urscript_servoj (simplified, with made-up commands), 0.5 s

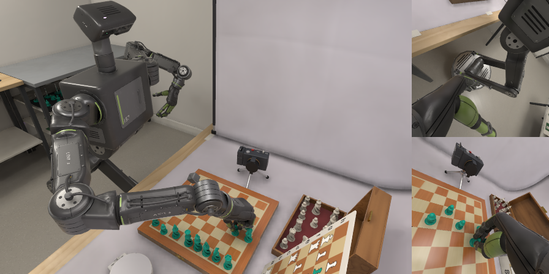R joints 70 50 -74 84 92 -54 -25, 560 -221 807, 1 0 -100, 61 79 1, 3, tips 15 37 124, 24 52 125, 6 57 125, -10 40 65, -21 39 58. L joints 85 137 -107 137 111 -98 -20, -15 346 856, -85 -20 -48, -49 63 60, 96, tips 15 12 123, 21 -106 124, 4 -106 125, -13 -107 122, -28 -104 102. Torso joints 319. Base. Camera 659 -722 1453, -30 78 -55, 94 34 -1
right: servoj([1.2281, 0.8759, -1.2905, 1.4589, 1.6114, -0.9502, -0.4443])
right: rq_move(247)
right: set_thumb([0.015, 0.037, 0.124])
right: set_index([0.024, 0.052, 0.125])
right: set_middle([0.006, 0.057, 0.125])
right: set_ring([-0.010, 0.040, 0.065])
right: set_little([-0.021, 0.039, 0.058])
left: servoj([1.4841, 2.3850, -1.8660, 2.3888, 1.9430, -1.7170, -0.3456])
left: rq_move(0)
left: set_thumb([0.015, 0.012, 0.123])
left: set_index([0.021, -0.106, 0.124])
left: set_middle([0.004, -0.106, 0.125])
left: set_ring([-0.013, -0.107, 0.122])
left: set_little([-0.028, -0.104, 0.102])
set_torso([0.319])
set_base([0.000, 0.000, 0.0000])

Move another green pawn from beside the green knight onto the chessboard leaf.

right: servoj([1.3033, 0.7878, -1.2739, 1.4259, 1.6687, -1.0568, -0.5170])
right: rq_move(255)
right: set_thumb([0.016, 0.045, 0.121])
right: set_index([0.023, 0.049, 0.124])
right: set_middle([0.006, 0.052, 0.123])
right: set_ring([-0.010, 0.040, 0.059])
right: set_little([-0.021, 0.039, 0.054])
left: servoj([1.4848, 2.3829, -1.8709, 2.3872, 1.9398, -1.7141, -0.3462])
set_torso([0.320])
set_base([0.000, 0.000, -0.0002])
